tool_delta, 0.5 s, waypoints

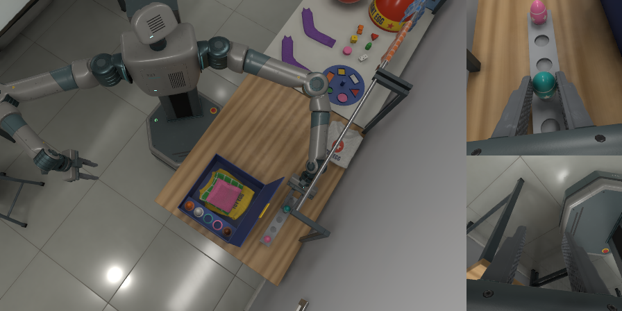R -619 1473 381, 34 94 6, -17 0 98, 51. L 269 1528 222, -39 70 -59, -84 0 55, 33. Base. Camera 1586, 1 95 30, 100 -1 0

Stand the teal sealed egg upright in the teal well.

R500500500500500500500 L505524405500500500499 B500500500
